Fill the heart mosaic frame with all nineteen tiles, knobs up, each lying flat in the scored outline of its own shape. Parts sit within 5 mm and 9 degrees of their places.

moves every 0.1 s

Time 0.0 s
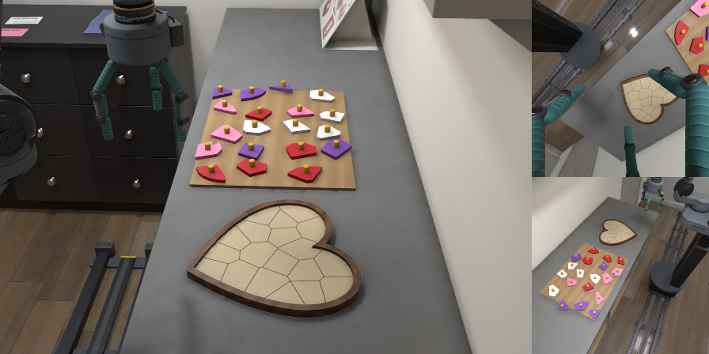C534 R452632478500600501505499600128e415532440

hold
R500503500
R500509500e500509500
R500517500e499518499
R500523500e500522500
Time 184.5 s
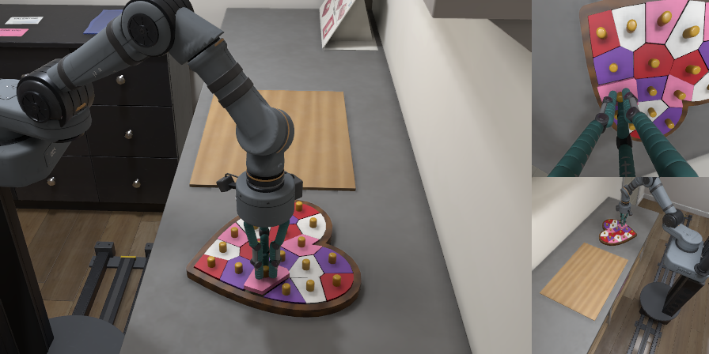C534 R503696458501600500488500599014e462583475

R500507500
R500505500
hold
hold
R500500500500500500513
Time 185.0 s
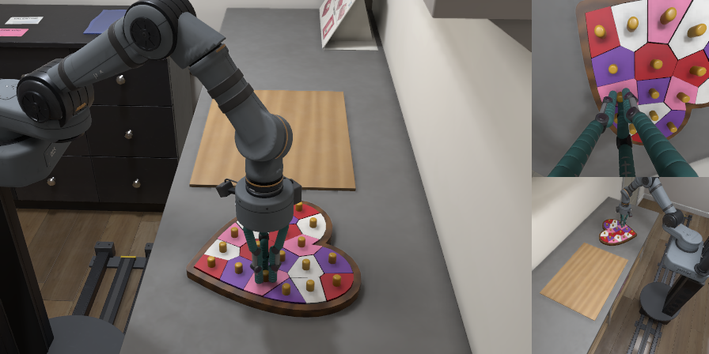C534 R503698458501600500488500599014e462584474

hold
hold
hold
hold
R500495500
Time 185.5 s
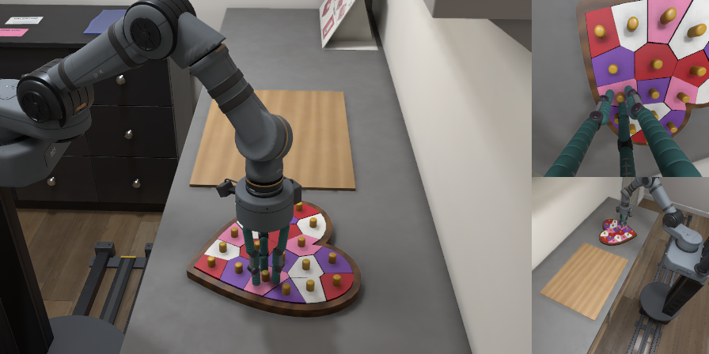C534 R503698458501600500488500599027e462584474

R500488500
R499479500
R497471501500500500513
R492465504
R487462506500501501522
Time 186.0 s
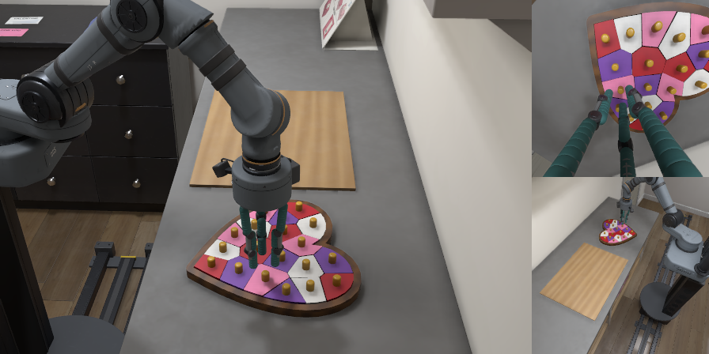C534 R502688458501600500488500599030e457576477

R482464508
R479470510500500501519
R481479509
R487487506
R493495503
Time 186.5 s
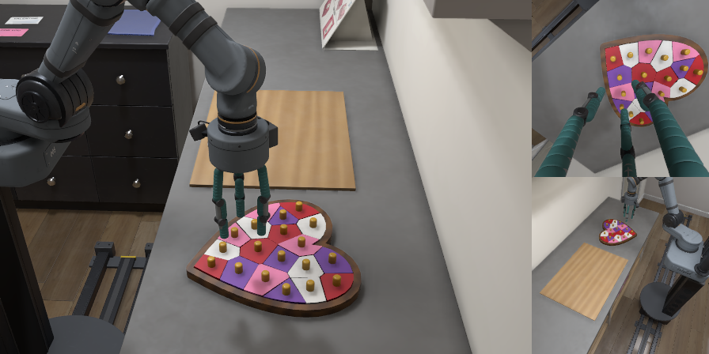C534 R492671462501600499489501599061e445566482

hold
hold
hold
hold
hold
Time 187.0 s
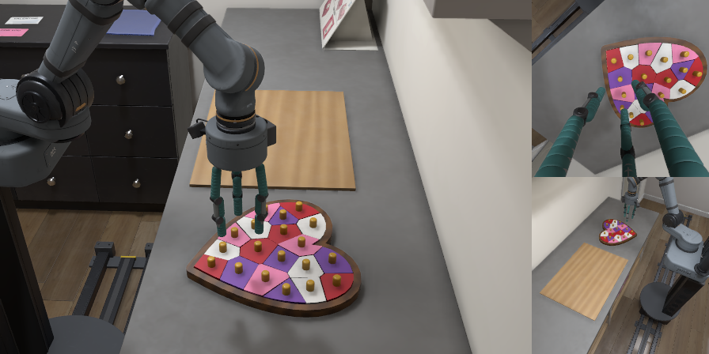C534 R491671463501600500489500599061e445565482

hold
hold
hold
hold
hold
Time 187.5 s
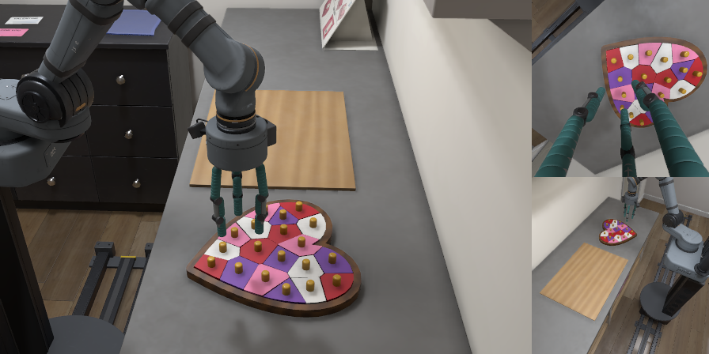C534 R491671463500600500489500599061e445565482

done
